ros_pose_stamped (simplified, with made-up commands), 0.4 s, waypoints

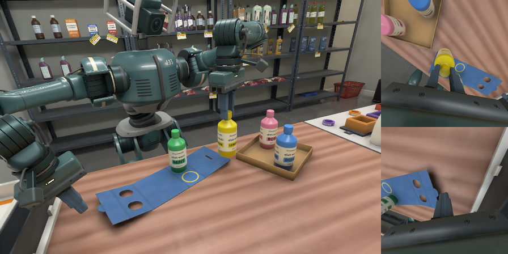R 440 -361 62, -4 30 -95, 10 -95 -30, 0. L 470 51 189, 0 0 -100, 30 -95 0, 23. Base. Camera 871 -322 393, -78 48 -41, 55 84 -6
right_pose: {position: {x: 0.4399, y: -0.3607, z: 0.0618}, orientation: {x: -0.987, y: -0.051, z: 0.011, w: 0.152}}
right_gripper: {position: 0.0000}
left_pose: {position: {x: 0.4704, y: 0.0513, z: 0.1893}, orientation: {x: 0.988, y: 0.154, z: -0.001, w: 0.002}}
left_gripper: {position: 0.0233}
base: {forward: 0.0000, left: 0.0000, turn_left: 0.000}

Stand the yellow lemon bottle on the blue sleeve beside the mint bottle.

right_pose: {position: {x: 0.4399, y: -0.3608, z: 0.0623}, orientation: {x: -0.987, y: -0.051, z: 0.010, w: 0.152}}
right_gripper: {position: 0.0002}
left_pose: {position: {x: 0.4507, y: -0.0386, z: 0.1746}, orientation: {x: 0.999, y: -0.051, z: -0.001, w: 0.002}}
left_gripper: {position: 0.0191}
base: {forward: 0.0001, left: 0.0001, turn_left: 0.000}
